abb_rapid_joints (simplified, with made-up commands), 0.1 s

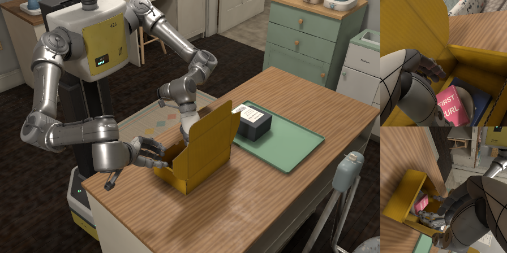R joints 53 52 -14 70 116 -104 -140, 704 -317 1039, 49 66 -57, -85 51 -14, 32, tips 15 27 134, 25 74 135, 6 75 135, -12 76 132. L joints 63 16 -60 93 36 -75 47, 665 -129 919, 1 -1 -100, -83 56 -2, 91, tips 10 3 134, 25 -104 135, 7 -104 135, -11 -105 131. Torso joints 702. Base. Camera 1294 -911 1822, -49 61 -62, 79 62 -1
T_ROB_R: MoveAbsJ [52.8,51.9,-13.9,70.2,116.4,-103.6,-140.4], v10, fine, tool0;
T_ROB_R: g_MoveTo 31.9;
T_ROB_R: Set_thumb [14.6,26.7,134.1];
T_ROB_R: Set_index [24.6,74.4,135.3];
T_ROB_R: Set_middle [6.5,75.2,135.3];
T_ROB_R: Set_ring [-11.7,75.6,131.5];
T_ROB_L: MoveAbsJ [62.9,16.2,-59.7,93.4,36.5,-74.9,47.0], v10, fine, tool0;
T_ROB_L: g_MoveTo 90.6;
T_ROB_L: Set_thumb [9.9,2.7,134.0];
T_ROB_L: Set_index [25.1,-103.7,135.3];
T_ROB_L: Set_middle [6.8,-104.3,135.4];
T_ROB_L: Set_ring [-11.2,-105.1,131.2];
Set_torso [702.4];
Set_base [0.0,0.0,0.0];

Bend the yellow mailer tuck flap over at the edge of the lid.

T_ROB_R: MoveAbsJ [52.8,51.8,-13.9,70.3,116.4,-103.6,-140.3], v10, fine, tool0;
T_ROB_R: Set_thumb [14.3,26.8,134.1];
T_ROB_R: Set_index [24.9,74.5,134.8];
T_ROB_L: MoveAbsJ [65.1,18.3,-55.6,96.9,40.5,-77.7,46.4], v300, fine, tool0;
T_ROB_L: g_MoveTo 77.3;
T_ROB_L: Set_thumb [10.9,-4.3,134.0];
T_ROB_L: Set_index [25.1,-94.8,135.3];
T_ROB_L: Set_middle [6.8,-96.3,135.4];
T_ROB_L: Set_ring [-11.2,-96.1,131.2];
